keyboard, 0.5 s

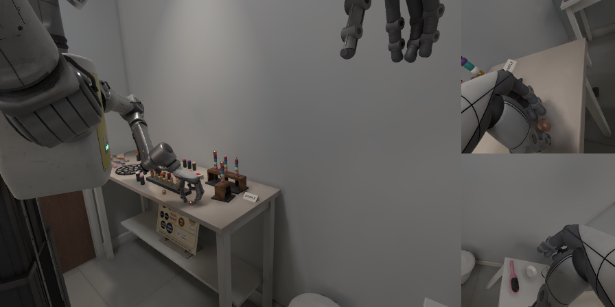R 199 -40 359, 0 100 0, 91 0 42, 104, tips 9 -10 133, 25 112 135, 7 113 135, -11 113 131. L -184 474 956, 0 100 0, -100 0 4, 28, tips 15 -29 134, 25 -73 135, 7 -73 135, -11 -44 71. Base. Camera 1298, -1 27 96, 100 2 0

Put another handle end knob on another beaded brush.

L> d1 f6 x9 thumb 1 -5 0 index -1 5 0 middle 0 5 0 ring 1 0 1
